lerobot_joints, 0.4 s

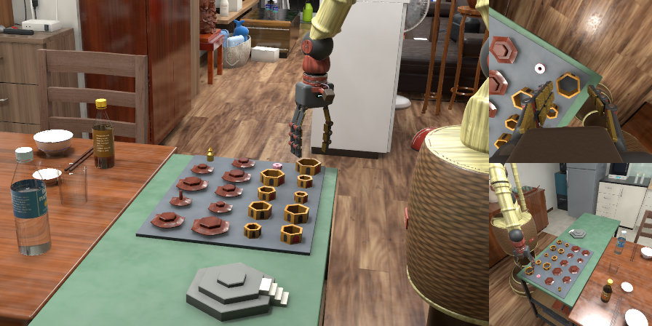R joints 36 20 35 98 1 26 20, 445 -293 77, 0 1 -100, -84 -55 0, 76. Torso joints 227. Base. Camera 337 1301 649, 17 -92 -37, -98 -19 2
{"j1.pos": 35.6, "j2.pos": 20.5, "j3.pos": 35.1, "j4.pos": 98.2, "j5.pos": 0.8, "j6.pos": 26.4, "j7.pos": 20.4, "grip.pos": 58, "t1.pos": 226.6, "forward.pos": 0.0, "left.pos": 0.0, "turn_left.pos": 0.0}

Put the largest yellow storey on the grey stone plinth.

{"j1.pos": 35.2, "j2.pos": 21.2, "j3.pos": 35.3, "j4.pos": 97.8, "j5.pos": 0.8, "j6.pos": 25.9, "j7.pos": 20.7, "grip.pos": 58, "t1.pos": 226.6, "forward.pos": 0.0, "left.pos": 0.0, "turn_left.pos": 0.0}
